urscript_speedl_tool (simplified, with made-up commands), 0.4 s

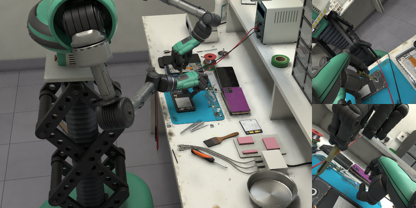R 161 1073 1592, 59 79 19, 75 -62 25, 15, tips 17 26 106, 17 68 108, 7 44 74, -10 40 66, -21 39 59. L 87 1013 1671, -1 100 -5, 99 1 14, 4, tips 15 -37 124, 24 -56 125, 6 -56 124, -10 -43 57, -22 -42 51. Base. Camera 1888, -1 58 81, 100 1 0

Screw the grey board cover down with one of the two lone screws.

right: speedl(in_tool([0.000, 0.000, 0.000, 0.00, 0.00, 0.00]), a=5)
right: rq_move(215)
right: set_thumb([0.000, 0.000, 0.000])
right: set_index([0.000, 0.000, 0.000])
right: set_middle([0.000, 0.000, 0.000])
right: set_ring([0.000, 0.000, 0.000])
right: set_little([0.000, 0.000, 0.000])
left: speedl(in_tool([-0.002, 0.002, -0.002, 0.04, 0.04, 1.51]), a=5)
left: rq_move(255)
left: set_thumb([-0.003, 0.009, 0.003])
left: set_index([0.000, 0.000, 0.000])
left: set_middle([0.001, -0.002, 0.003])
left: set_ring([0.000, 0.000, 0.000])
left: set_little([0.000, 0.000, 0.000])
set_base([0.000, 0.000, 0.000])
